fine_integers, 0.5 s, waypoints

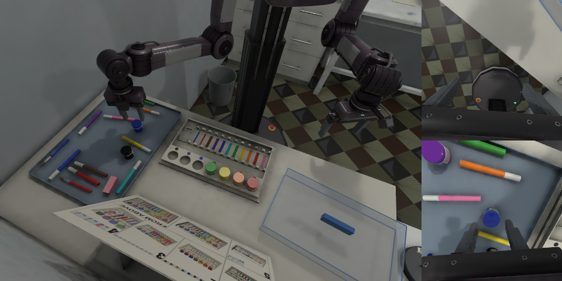R 268 -573 77, 0 1 -100, 18 98 1, 47. L 433 95 98, 0 0 -100, 0 -100 0, 110. Base. Camera 813 -396 670, -57 10 -82, 14 99 2
26788,-57296,7654,2787,31264,115,4677,43311,9469,9823,-31404,-4,32,11000,0,0,0

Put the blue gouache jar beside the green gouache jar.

26698,-57378,3902,2752,31310,-69,4677,43282,9458,9839,-31413,-2,39,11000,2,3,0
